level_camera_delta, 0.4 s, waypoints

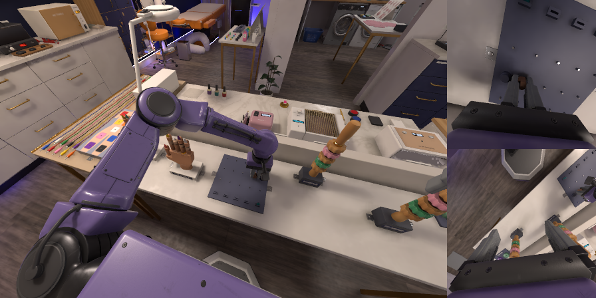R 373 223 75, 0 100 0, -65 0 76, 94. L 139 588 350, 0 100 0, -98 0 18, 17. Base. Camera 617, 0 76 65, 100 0 0

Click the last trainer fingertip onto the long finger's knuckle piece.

R500500500 L401373515500555500484 B500500500
